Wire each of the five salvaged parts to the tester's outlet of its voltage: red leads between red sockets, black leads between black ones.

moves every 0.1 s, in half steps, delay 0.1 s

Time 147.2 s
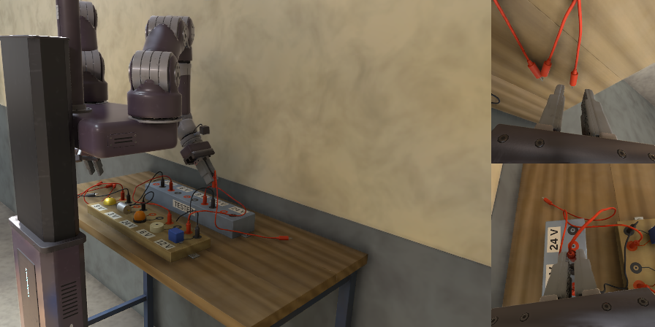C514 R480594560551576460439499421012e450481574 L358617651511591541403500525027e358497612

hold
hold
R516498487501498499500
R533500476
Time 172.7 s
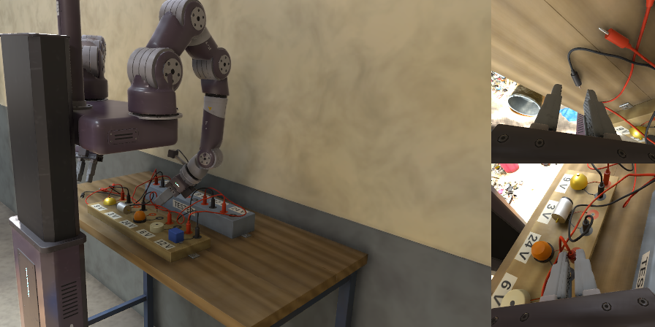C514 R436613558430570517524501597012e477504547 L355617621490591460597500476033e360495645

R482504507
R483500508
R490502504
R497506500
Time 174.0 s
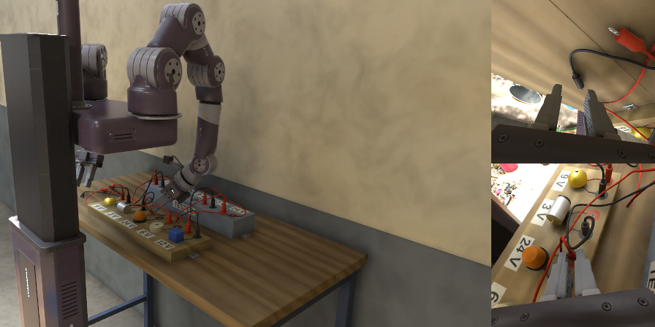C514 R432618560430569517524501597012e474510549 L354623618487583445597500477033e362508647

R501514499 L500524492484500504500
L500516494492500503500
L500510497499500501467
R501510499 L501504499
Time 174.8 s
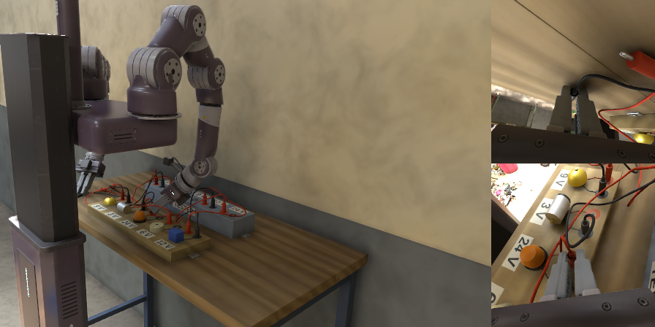C514 R432618560430569518524500597012e474510549 L354628617485577437597500477011e364515647

hold
R501502499500500497510 L503490497
R501500499 L503476497501502499500
L503456497507512496500
R501496496 L506442494511522492500
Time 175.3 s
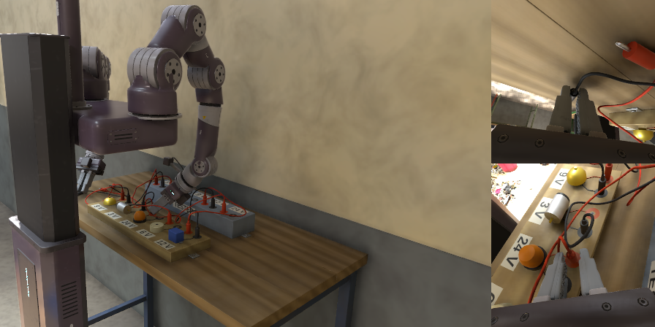C514 R432619560430569518524500597022e474510549 L354625618485577439597500475011e364513647

R508486494 L514432492514528489500
R518474493500500500506 L524428487516530487500
R528458492 L535426485514530486500
R531446489 L542428483513530484500
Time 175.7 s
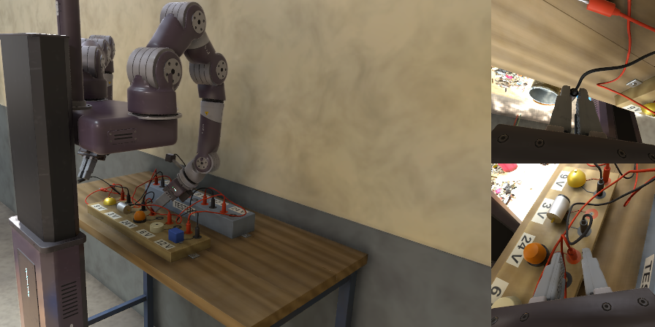C514 R436613559430570518525500597028e477504548 L359609616479586454588495452011e371490646

R527442487499498496500 L548432480513532484500
R521442484499498493500 L551436477513530484500
R528430477496500487500 L554446477511530483500
R541416468493500479500 L555456479510530482500
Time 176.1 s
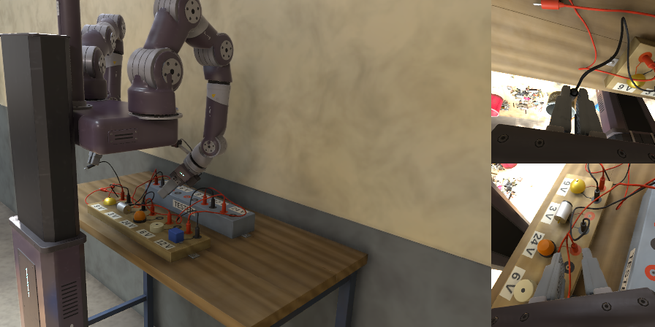C514 R442600556435574517525500597028e478488543 L370595612480593468573492432011e382473640

R550414462493500473500 L555468479510530482500
R551424460492498472500 L555478479511530480500
R547446465490498473500 L555488479510530479500
R541466470492500475500 L557496480510530479500
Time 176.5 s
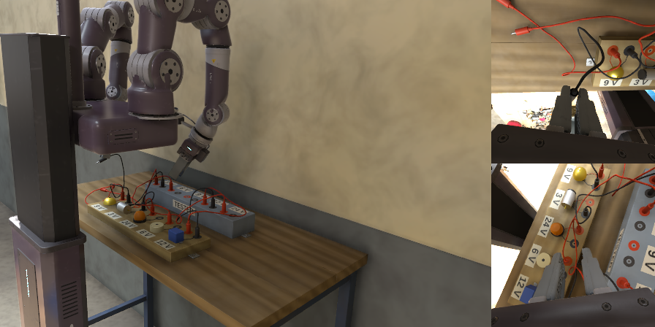C514 R453584549451587513524500597028e475466534 L383590608488597479554489417011e391465628

R530482479493500479500 L557502483507530479500
R517492486494498486500 L555504485507528479500
R507498493496498493500 L557504486509528477500
L558502487507530476500
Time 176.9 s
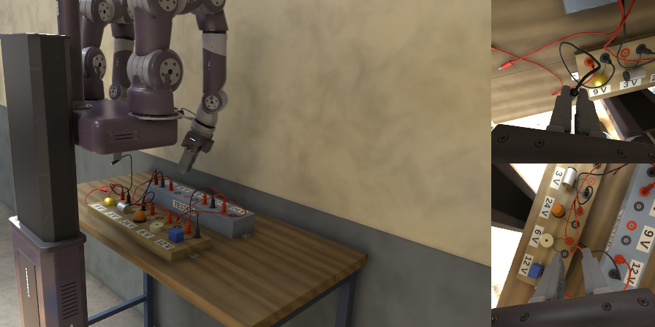C514 R457582546461592509524500597028e473461531 L393590605497599485536487408011e395464617

L559502486504530476500e509504452
L561502487504528476500
L559502489506528475500
L559502489503530475500
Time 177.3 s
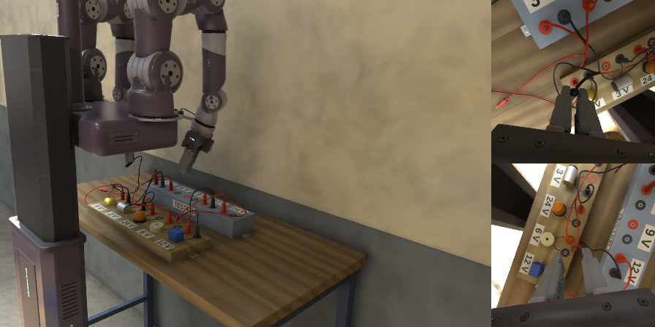C514 R457582546462592509524501597028e472461531 L406591601511599488512487402011e397465604

L561502487501530473500
L561502487501528473500e510516490
L561502487500528475500e517516503
L562502489499528473500e520520509
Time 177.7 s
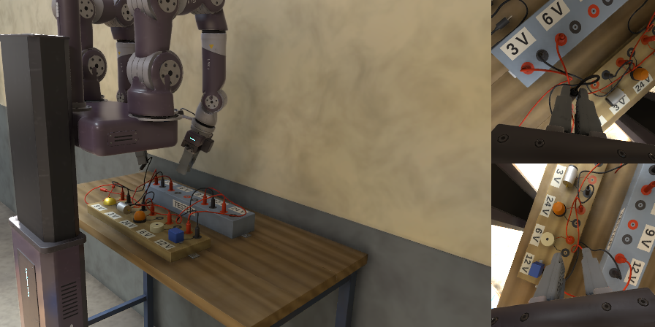C514 R457582546462592509524501597028e472461531 L420591597527595484485487402011e399468599

L564502487499526473500
Re501500501 L562502489499526473500e520524511
L562502486497528472500
L562502486494526472500
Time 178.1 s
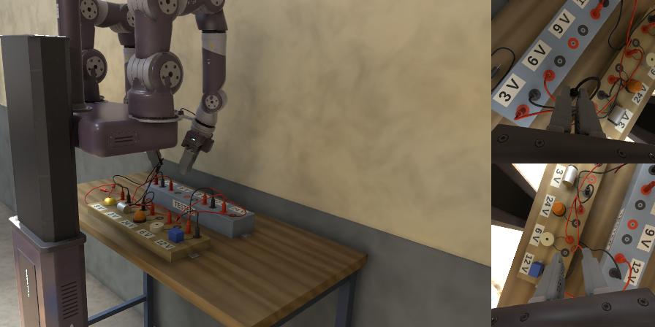C514 R457582546462592509524501597028e472461531 L434592594540588474463490408011e404473600

L561502487493526473500
L557502489493526473500
L551502492493524473500
L544502493492524472500
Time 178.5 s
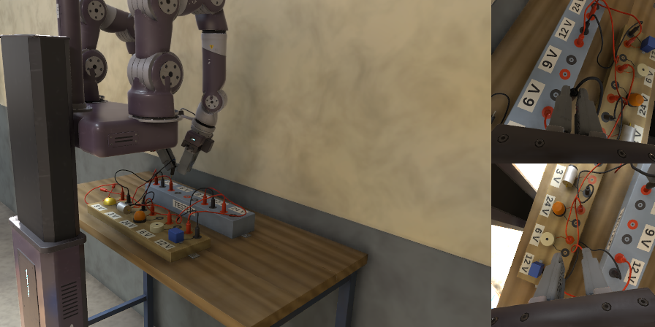C514 R458582546462592509524501597028e472461531 L445592591549579462446493416011e408478603

L534502494489524472500
L527502496489524475500
L518502499492516483500
L510500499497508492500
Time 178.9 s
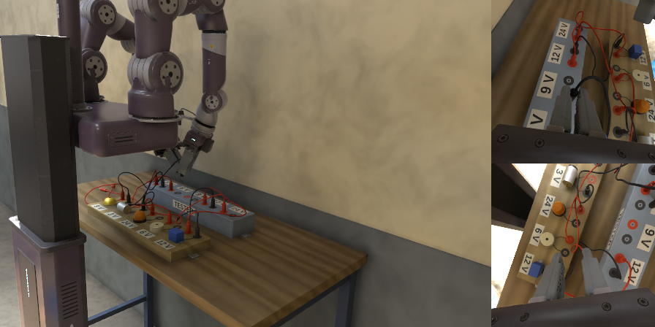C514 R458582546462592509524501597028e472461531 L452593589554565447431498428011e411487608

hold
L501500499
hold
hold
